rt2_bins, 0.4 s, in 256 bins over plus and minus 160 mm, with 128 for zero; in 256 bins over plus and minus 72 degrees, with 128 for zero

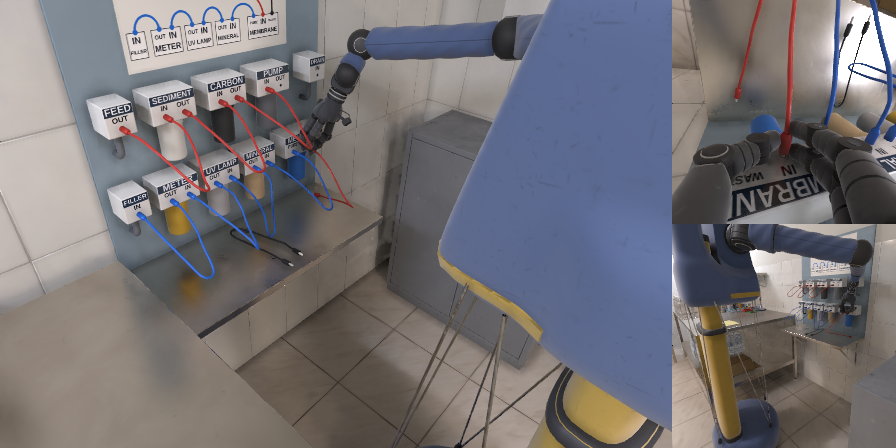R 916 -229 987, 21 36 -91, -15 93 33, 7, tips 0 -14 176, 15 14 178, -15 16 178. Base. Camera -124 678 1644, 58 -58 -57, -69 -73 4

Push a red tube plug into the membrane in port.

0 129 128 128 128 128 128 255 128 128 128 128 128 128 128 128 128 128 128 128
